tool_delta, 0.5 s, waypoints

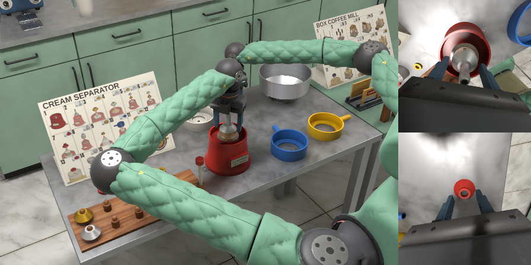R 116 995 1555, 0 100 0, -52 0 86, 50. L 70 886 1211, 0 100 0, 92 0 -39, 70. Base. Camera 1046, -2 60 80, 100 3 0

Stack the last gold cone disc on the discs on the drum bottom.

R500500500 L479484424500500500500 B500500500
